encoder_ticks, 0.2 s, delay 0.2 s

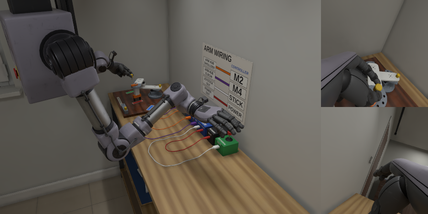R joints 10 -2 110 97 87 -106, 492 -410 218, 24 -70 -67, -12 -71 70, 96, tips 15 -12 123, 26 105 124, 5 106 125, -16 106 122, -40 102 103. L joints -9 43 113 22 -50 99, 521 428 189, 56 -53 -64, -56 -81 17, 2, tips 14 -34 124, 21 -58 126, 5 -45 63, -12 -42 56, -28 -40 51. Torso joints 526. Base. Camera -112 -907 707, 48 75 -46, 83 -55 -4
2161,2020,3300,3151,3032,844,96,15,-12,123,26,105,124,5,106,125,-16,106,122,-40,102,103,1942,2539,3339,2294,1479,3171,2,14,-34,124,21,-58,126,5,-45,63,-12,-42,56,-28,-40,51,526,0,0,2048

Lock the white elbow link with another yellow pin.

2161,2020,3301,3152,3033,843,96,15,-12,123,26,105,124,5,106,125,-16,106,122,-40,102,103,2105,2491,3179,2374,1462,3017,1,18,-49,119,21,-43,119,5,-45,63,-12,-43,55,-28,-40,51,526,0,0,2048
